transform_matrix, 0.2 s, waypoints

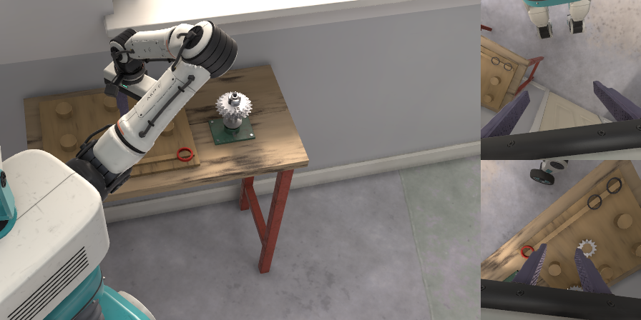R 223 -496 171, 0 -1 -100, 99 11 0, 56. L 370 -37 394, 0 0 -100, 0 100 0, 128. Camera -546 210 1403, 32 -51 -80, -79 -61 7
right matrix: -0.112 0.994 -0.004 0.223 0.994 0.111 -0.009 -0.496 -0.009 -0.005 -1.000 0.171; gripper: 0.056
left matrix: -1.000 -0.001 0.002 0.370 -0.001 1.000 0.001 -0.037 -0.002 0.001 -1.000 0.394; gripper: 0.128

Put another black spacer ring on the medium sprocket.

right matrix: -0.133 0.991 0.004 0.266 0.991 0.133 -0.004 -0.410 -0.004 0.003 -1.000 0.139
left matrix: -1.000 -0.006 0.001 0.371 -0.006 1.000 0.000 -0.038 -0.001 0.000 -1.000 0.394
